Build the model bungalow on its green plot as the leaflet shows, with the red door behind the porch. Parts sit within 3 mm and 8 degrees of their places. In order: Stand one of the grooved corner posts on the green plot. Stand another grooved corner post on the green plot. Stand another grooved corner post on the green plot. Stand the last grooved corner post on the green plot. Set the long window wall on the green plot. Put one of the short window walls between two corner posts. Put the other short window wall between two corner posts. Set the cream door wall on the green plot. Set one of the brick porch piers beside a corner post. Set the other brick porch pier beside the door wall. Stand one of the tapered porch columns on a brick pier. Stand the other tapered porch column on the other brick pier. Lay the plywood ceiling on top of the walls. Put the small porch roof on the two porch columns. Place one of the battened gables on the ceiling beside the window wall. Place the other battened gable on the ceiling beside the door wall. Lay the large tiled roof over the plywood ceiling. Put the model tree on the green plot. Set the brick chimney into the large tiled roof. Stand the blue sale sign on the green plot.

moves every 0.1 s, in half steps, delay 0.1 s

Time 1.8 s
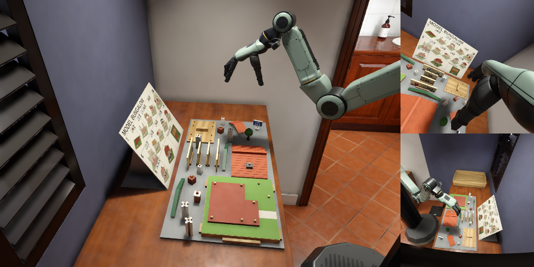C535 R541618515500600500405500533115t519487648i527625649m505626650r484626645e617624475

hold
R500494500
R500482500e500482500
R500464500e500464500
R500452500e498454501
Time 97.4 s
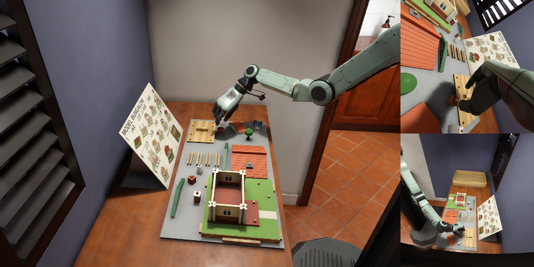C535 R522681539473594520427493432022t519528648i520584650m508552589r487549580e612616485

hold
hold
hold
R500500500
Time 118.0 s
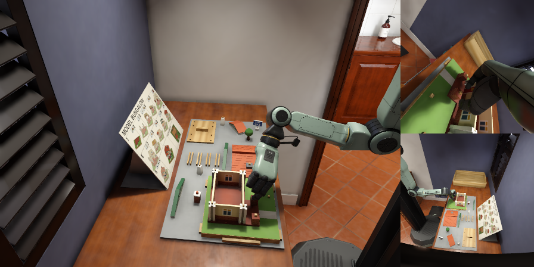C535 R542677421465594499487494401019t520530648i520584650m508552589r487548579e646636440

R449432545498512488500t500503500i500497500r500501500
R436450557498514486500t501507499i501494499m500500497r500501497
R429472568498516486500t500498500i500501500m499500501r500500501
R423488571497516484500t500497501i500502501r500499501
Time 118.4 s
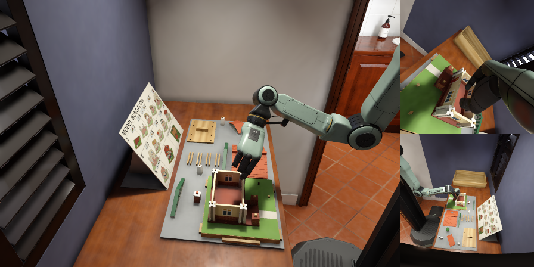C535 R531664432473596500477494403011t520535648i521578649m508552588r487549578e631634443

R423498571497516484500
R423502571496518487500
R425506571496518487500
R433520562497516489500
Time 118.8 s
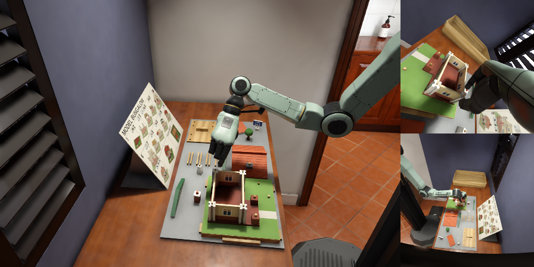C535 R514664448485599499464494407018t520531649i520582650m508552590r487548580e611627452

R442534555497514490500
R450540549498512492500
R455540543498510492500
R459538537498510494500
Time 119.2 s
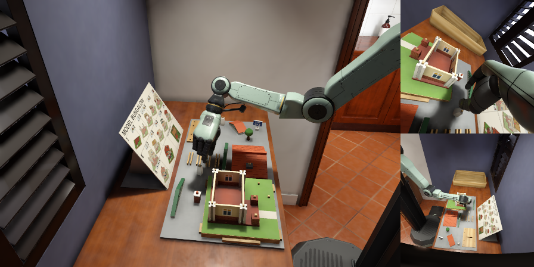C535 R502671460494600497455494411018t520531649i520582650m508552590r487548580e596617460

R464532532499508496500
R474526525499506498500
R487514512500504500500
hold
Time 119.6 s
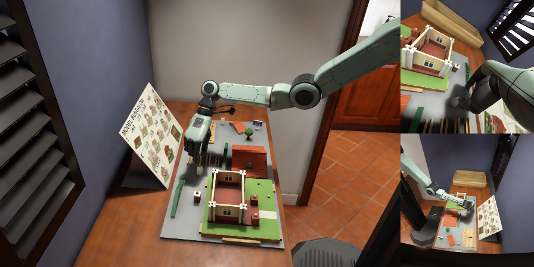C535 R495678466498600495450495414018t520531649i520582650m508552590r487548580e586607466

hold
hold
hold
hold
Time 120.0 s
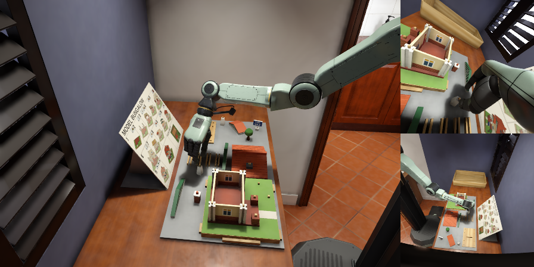C535 R495678466497600495449495414018t520531649i520582650m508552590r487548580e586607466

hold
hold
R501514502
R499530504502500499500
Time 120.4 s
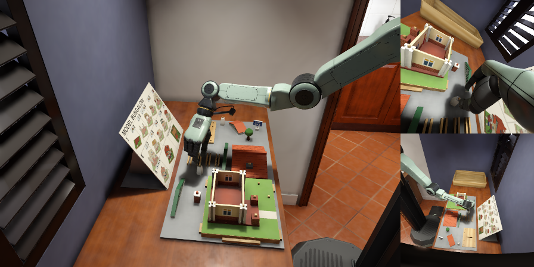C535 R495678466497600495449495414018t520531649i520582650m507552590r487548580e586607466

R499542502
R500548500
R500544500
R500534500t500504500i500497500
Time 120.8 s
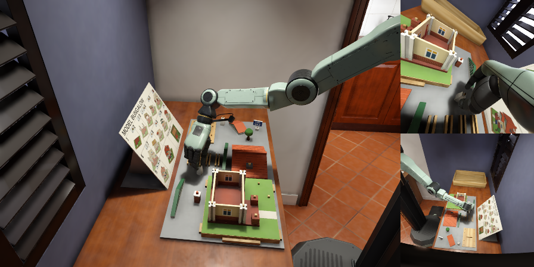C535 R495688467498600496449495414018t520531649i520582650m507552590r487548580e583604467

R500520500t500507500i500494500
R500508500i500494500
Rt500506500i501493500
R500500500t500505500i501493500
